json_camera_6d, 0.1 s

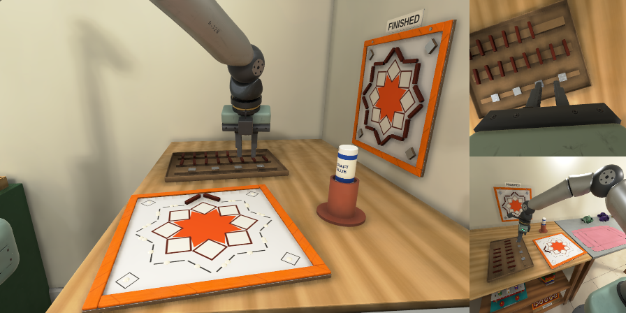R 30 -13 682, 3 80 60, 100 2 -8, 24. Base. Camera 1024, -1 -96 -29
{"arm": {"position": [0.030, -0.013, 0.682], "rotation": [0.078, -0.596, 0.799, 0.996, 0.021, -0.081], "gripper": 0.024}, "base": [0.000, 0.000, 0.000]}

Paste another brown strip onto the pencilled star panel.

{"arm": {"position": [0.060, -0.023, 0.723], "rotation": [-0.051, -0.585, 0.809, 0.999, -0.022, 0.046], "gripper": 0.024}, "base": [0.000, 0.000, 0.000]}
